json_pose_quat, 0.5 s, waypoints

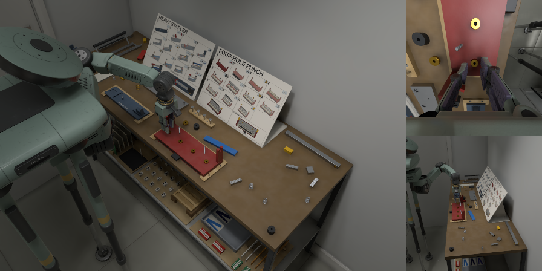R 550 -18 67, 0 1 -100, -100 -1 0, 27. Base. Camera -123 -926 1201, 48 49 -73, 71 -70 0
{"arm": {"position": [0.550, -0.018, 0.067], "rotation": [0.001, -0.710, 0.704, 0.002], "gripper": 0.027}, "base": [0.000, 0.000, 0.000]}

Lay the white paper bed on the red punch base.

{"arm": {"position": [0.562, 0.048, 0.132], "rotation": [0.003, -0.767, 0.642, 0.000], "gripper": 0.074}}
